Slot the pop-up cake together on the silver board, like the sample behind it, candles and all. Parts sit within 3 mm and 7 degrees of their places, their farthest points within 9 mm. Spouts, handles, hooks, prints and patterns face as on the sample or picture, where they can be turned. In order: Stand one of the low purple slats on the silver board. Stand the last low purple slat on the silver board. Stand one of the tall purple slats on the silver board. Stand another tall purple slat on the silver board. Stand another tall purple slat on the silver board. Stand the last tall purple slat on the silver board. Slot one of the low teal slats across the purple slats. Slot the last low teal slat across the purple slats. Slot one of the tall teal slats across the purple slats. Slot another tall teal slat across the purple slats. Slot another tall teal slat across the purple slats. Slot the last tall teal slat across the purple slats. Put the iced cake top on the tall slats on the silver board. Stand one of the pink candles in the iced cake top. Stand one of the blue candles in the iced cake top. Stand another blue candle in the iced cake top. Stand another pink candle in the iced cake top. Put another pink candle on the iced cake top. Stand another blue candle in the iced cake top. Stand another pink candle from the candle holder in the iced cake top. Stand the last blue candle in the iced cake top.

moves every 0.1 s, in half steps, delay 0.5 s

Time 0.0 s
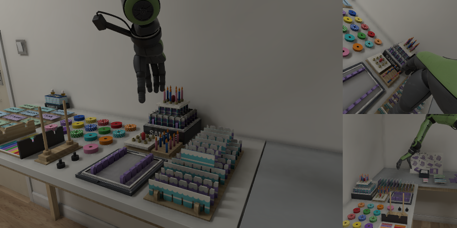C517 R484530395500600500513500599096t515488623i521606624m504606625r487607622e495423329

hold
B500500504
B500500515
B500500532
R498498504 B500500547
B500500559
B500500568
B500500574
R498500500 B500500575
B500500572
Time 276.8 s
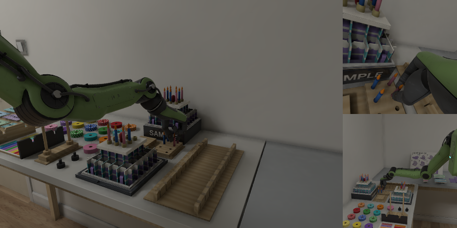C517 R502580442503599513593492536000t515535625i516558626m506543574r490540566e435528366

Ri500498498m500500497r500500497
Ri500498498m500500497r500500497
hold
R500500500i500498498m500500497r500501498
R500492500e500490500
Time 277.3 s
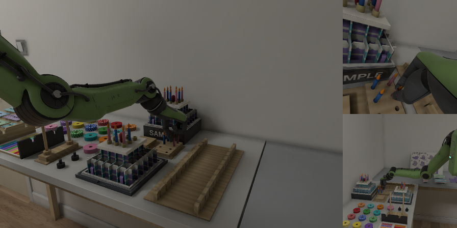C517 R502580442503599513593492536000t515535625i517553626m506543572r490540564e435528366

R500480500e500478500
R500474500e500472500
R500482500e500482500
hold
Rt502509497i500499498m500501500r500501499
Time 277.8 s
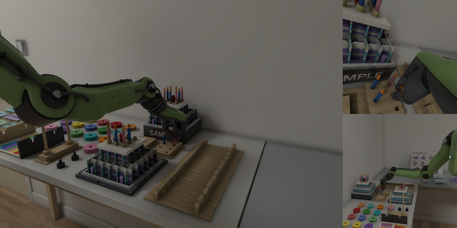C517 R502580442503599513593492536000t515534625i516553626m506543567r490541560e435528366

hold
hold
R498494498t501506498i501494498
R492476487500504500500
R483456474500510500500
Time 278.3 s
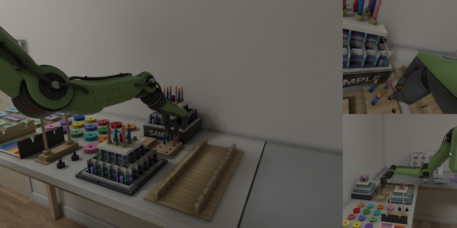C517 R502576441503599513593492536000t515534625i516553626m506543566r490541559e435524366

R466444453500514502500
R450442437500516502500
R436446429500518502500
R430448431500516502500
R426452434500514502500
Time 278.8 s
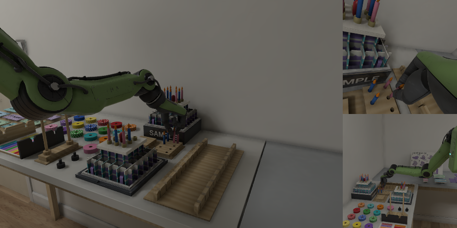C517 R501573440504599512594492534000t516537624i516556626m507544566r490542558e435524364

R427456438500512502500
R433466443500510502500
R442478452500508502500
R462500469499504504500
R480518485499500504500
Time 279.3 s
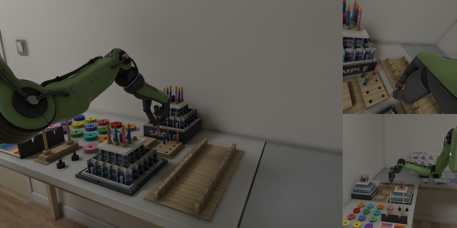C517 R487559423505599512598493521000t516537624i516556626m507544566r490542558e434528346

R490520497
hold
hold
hold
R502500498498500500500
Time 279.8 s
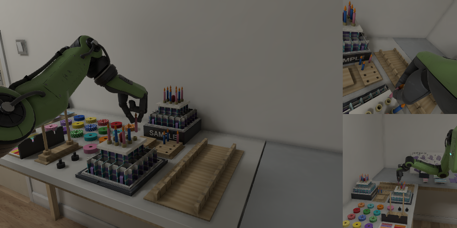C517 R473553411504599513599494514000t516537624i516556626m507544566r490542558e433528331

R504500499
Rt500505499
hold
hold
R500498500499490496500
R498498502497482492500
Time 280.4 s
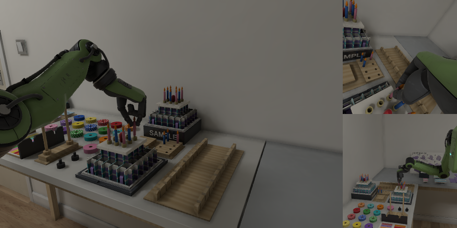C517 R472555411503599512599495515000t516537624i516556626m507544566r490542558e432529330

R498500502495478491500
R496500501497480492500
R498500502499486494500
hold
hold
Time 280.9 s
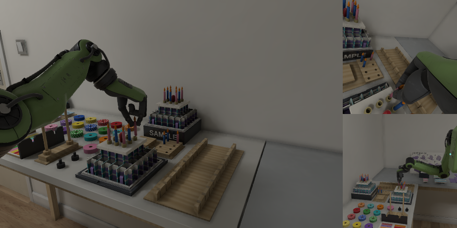C517 R473555411505599511598493519000t515537624i516556626m507544566r490542558e432528330

R498500500
R496500499
hold
hold
hold
